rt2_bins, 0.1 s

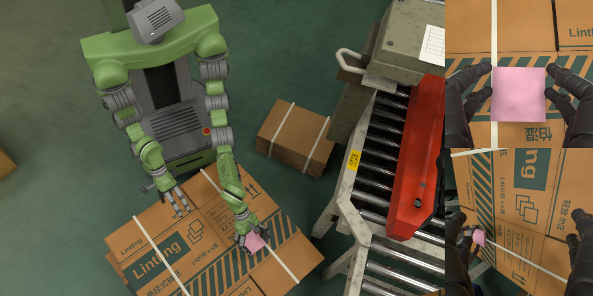R 516 -137 418, 57 8 -82, -77 -30 -56, 126, tips 18 -74 146, 18 74 147, -18 74 147, -18 -74 147. L 748 100 320, 57 13 -81, 22 -98 0, 67, tips 18 41 147, 18 -42 147, -18 -44 146, -18 44 146. Camera 1046 -132 1671, -48 18 -86, 38 93 -2

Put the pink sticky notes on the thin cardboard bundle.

0 128 128 128 128 128 128 0 128 128 128 128 128 128 128 128 128 128 128 128 120 142 128 128 127 142 118 128 128 128 128 128 128 128 128 128 128 128 128
